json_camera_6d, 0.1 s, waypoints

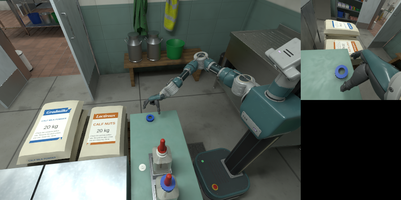R 9 71 1076, -15 88 45, -89 -32 33, 96, tips 15 -12 123, 24 106 124, 7 106 126, -10 41 66, -21 39 60. Camera 890, -2 -70 -71
{"arm": {"position": [0.009, 0.071, 1.076], "rotation": [-0.434, 0.348, -0.831, -0.889, -0.317, 0.331], "gripper": 0.096, "thumb": [0.015, -0.012, 0.123], "index": [0.024, 0.106, 0.124], "middle": [0.007, 0.106, 0.126], "ring": [-0.010, 0.041, 0.066], "little": [-0.021, 0.039, 0.060]}}

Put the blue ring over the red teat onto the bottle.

{"arm": {"position": [0.006, 0.084, 1.082], "rotation": [-0.424, 0.345, -0.837, -0.894, -0.305, 0.328], "gripper": 0.088, "thumb": [0.015, 0.000, 0.124], "index": [0.024, 0.095, 0.125], "middle": [0.007, 0.099, 0.125], "ring": [-0.010, 0.040, 0.066], "little": [-0.021, 0.039, 0.059]}}
